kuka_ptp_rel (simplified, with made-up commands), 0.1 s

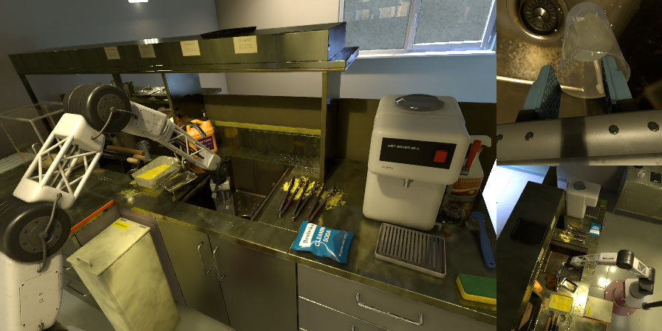R joints 11 24 22 93 8 34 -36, 888 -158 808, 13 5 -99, -32 95 1, 47. Camera -130 -727 1620, 81 32 -49, 31 -94 -11

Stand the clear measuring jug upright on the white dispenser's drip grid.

PTP_REL {A1 0.00, A2 0.06, A3 0.03, A4 -0.04, A5 0.01, A6 -0.06, A7 -0.01}
